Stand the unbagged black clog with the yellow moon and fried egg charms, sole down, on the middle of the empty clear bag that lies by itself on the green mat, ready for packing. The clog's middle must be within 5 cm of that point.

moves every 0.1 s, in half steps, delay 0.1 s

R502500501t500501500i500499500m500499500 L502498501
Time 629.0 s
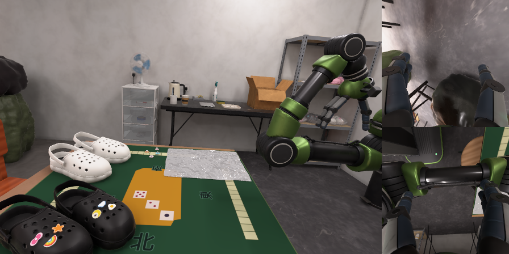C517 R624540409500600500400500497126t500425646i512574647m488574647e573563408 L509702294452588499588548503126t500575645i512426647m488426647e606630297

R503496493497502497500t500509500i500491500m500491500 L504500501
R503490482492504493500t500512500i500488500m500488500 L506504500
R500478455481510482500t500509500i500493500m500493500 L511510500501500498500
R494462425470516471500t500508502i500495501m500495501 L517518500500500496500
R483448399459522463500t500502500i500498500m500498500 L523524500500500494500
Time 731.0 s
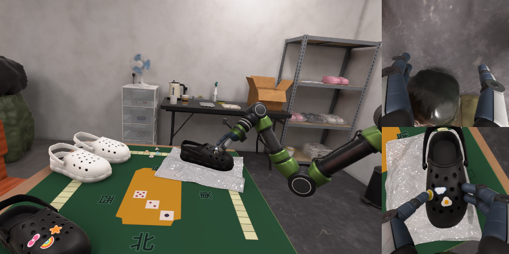C517 R538593469443579521530497595062t500461637i512538638m488542638e624610440 L550708296480598499598520503126t500575645i512426647m488426647e622612298

Rm500480498
hold
Rt500503501m500480498
Rm500480497
Rt500505500
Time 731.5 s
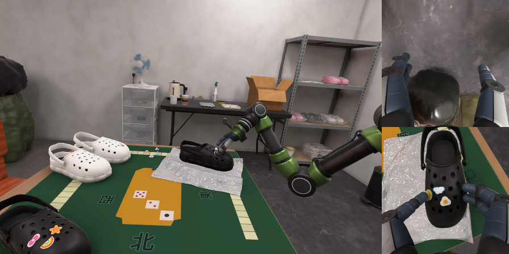C517 R537593469443579521530497595063t500459637i512538638m488540638e624610440 L550708296480598499598520503126t500575645i512426647m488426647e622612298

R497504497m500479497
R497492497t500506499m500479496
R499480497t500507499
R501468498
R501462498t500503500m500497500
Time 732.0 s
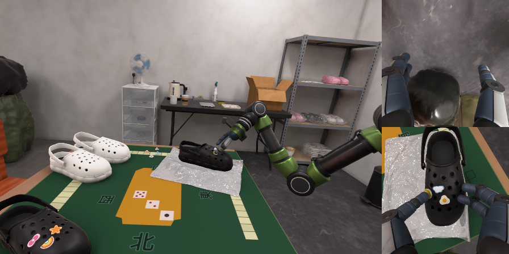C517 R537591468443580520530497595053t500462637i512538638m488526636e623609440 L550709296480598499598520503126t500575645i512426647m488426647e622612298

R503458499t500498500m500510502
R502464501t500497500m500515503
R502474501t500497500m500514502
R503486499
hold
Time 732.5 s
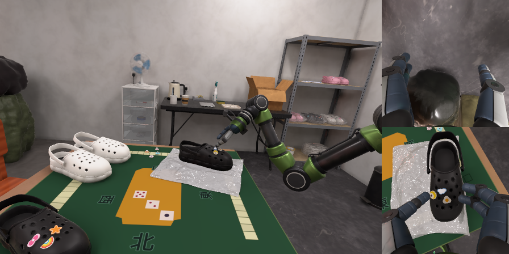C517 R537584469443580520530498595056t500462637i512538638m488533638e619606443 L550708296480598499598520503126t500575645i512426647m488426647e622612298

R501496498
hold
hold
hold
R503498499
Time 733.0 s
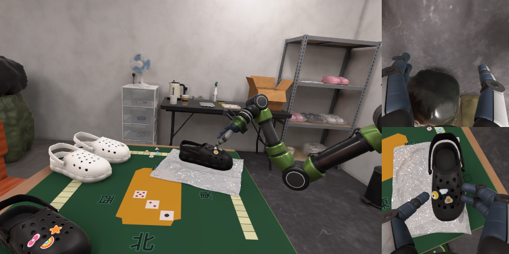C517 R537583469443580519530498595058t500462637i512538638m488537638e619605443 L550708296480598499598520503126t500575645i512426647m488426647e622612298

hold
hold
hold
hold
hold
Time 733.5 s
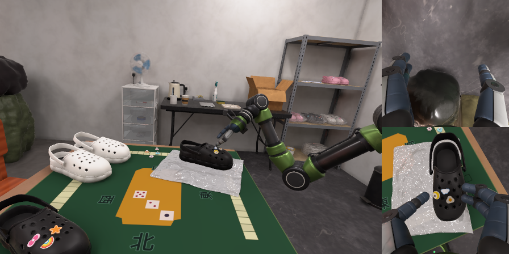C517 R537583469443580519530498595058t500462637i512538638m488537638e619605443 L550708296480598499598520503126t500575645i512426647m488426647e622612298

hold
hold
hold
hold
hold
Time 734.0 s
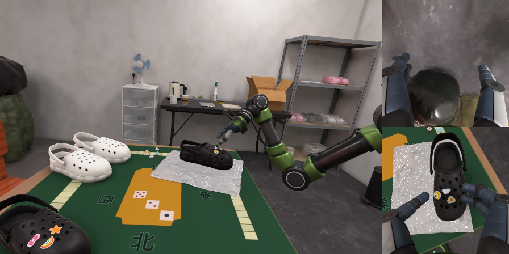C517 R537583469443580519530498595058t500462637i512538638m488537638e619605443 L550708296480598499598520503126t500575645i512426647m488426647e622612298

hold
hold
hold
hold
hold
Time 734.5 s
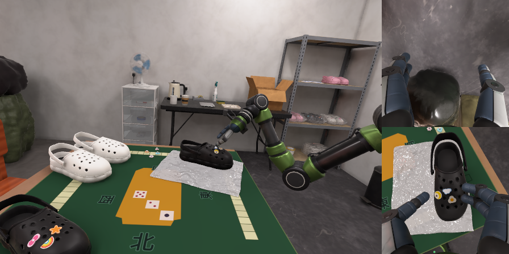C517 R537583469443580519530498595058t500462637i512538638m488537638e619605443 L550709296480598499598520503126t500575645i512426647m488426647e622612298

hold
hold
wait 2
Rt500495503i500504503m500505503
Rt500484508i500515508m500515508
Rt500476509i500527509m500528509
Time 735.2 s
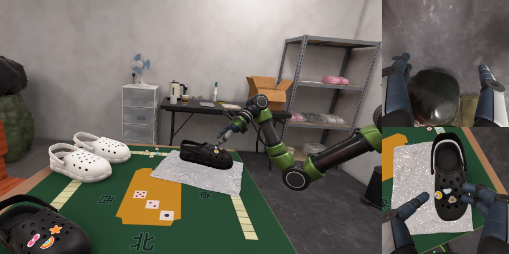C517 R537583469443580519530498595061t500461637i512539639m488538638e619605443 L550709296480598499598520503126t500575645i512426647m488426647e622612298

Rt500470505i500526506m500526506
Rt500480502i500516502
Rt500488499i500511499m500511499
Ri500506499
hold
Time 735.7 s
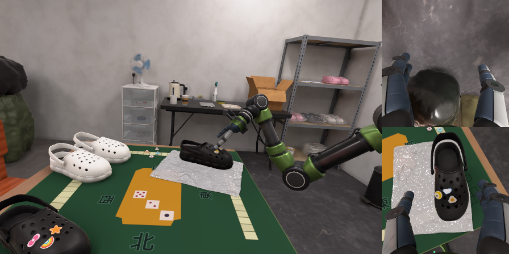C517 R537583469443580519530498595126t500426646i512572647m488572647e619605443 L550709296480598499598520503126t500575645i512426647m488426647e622612298

Rt500503500i500497500m500496500
R497498501t500512500i500488500m500487500
R493500506t500512500i500488500
R482504513i500493500m500494500
R475510520498500499500t500507501i500495501m500495501
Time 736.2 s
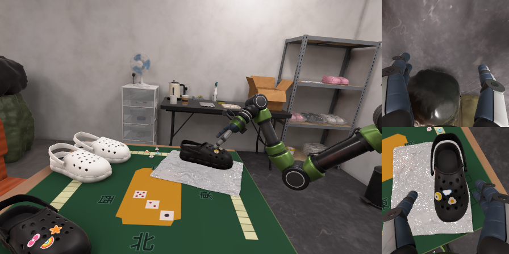C517 R536584469443580519530498596108t500437646i512562647m488562647e619605444 L550709296480598499598520503126t500575645i512426647m488426647e622612298

R470520523496498499500t500502500i500499500m500498500
R469528525t500507501i500496501m500495501
R476538519498498499500t500517501i500488501m500488501
R484544515t500501500i500501500m500500499
R491548507t500494499i500502499
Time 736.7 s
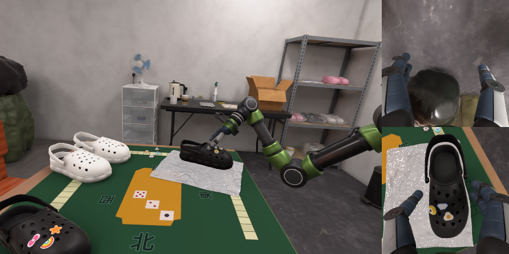C517 R529591475443581517528500596086t500450647i512554648m488553648e618604445 L550709296480598499598520503126t500575645i512426647m488426647e622612298

R497546503500500500500m500506499
R500536500
R503524499
hold
hold
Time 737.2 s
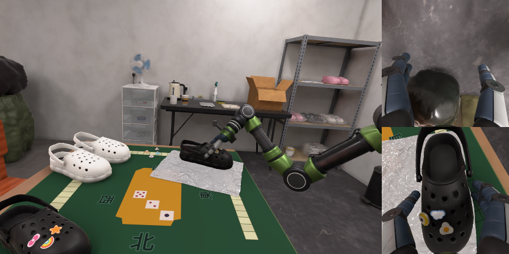C517 R529598475444581517528500596101t500440646i512559647m488559647e621606443 L550709296480598499598520503126t500575645i512426647m488426647e622612298

R501498498
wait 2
Rt500504500i500496500m500495500
hold
Rt500504500m500495500
Rt500504500i500496500m500499500
Rt500505500m500501500
